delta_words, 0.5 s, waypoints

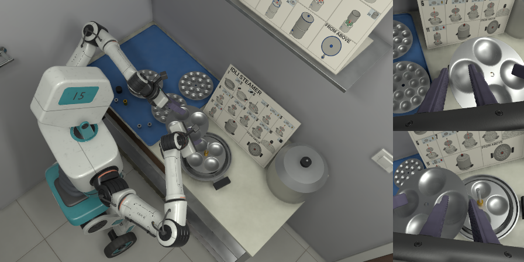R 78 1307 663, 38 78 50, 45 32 -83, 39. L 8 1309 796, 63 78 6, 46 -32 -83, 39. Base. Camera 2394, 5 88 46, 100 -6 0

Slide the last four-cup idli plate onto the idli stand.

R left 5 up 2 away 6 tipaway 1 ccw 1 close 1 L right 1 up 4 near 8 tipnear 1 cw 1 tipright 1 close 1 B446500502
